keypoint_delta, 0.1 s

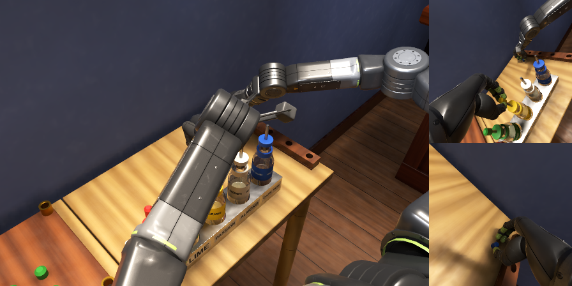R 57 745 863, 0 100 0, -79 0 61, 18, tips 16 31 123, 23 64 124, 6 65 124, -10 40 65, -21 39 58. L 3 534 525, 0 100 6, 29 6 -95, 5, tips 15 -37 123, 23 -56 125, 6 -58 125, -10 -42 56, -22 -41 51. Base. Camera 775, 0 69 73, 100 0 0

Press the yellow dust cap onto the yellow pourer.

R500505500506500495492500506t500495501i500504501m501504501r500500502l500500502 L500505500499500505502501495t502487495i498508497m500507496r500500500l500500500 B500500500
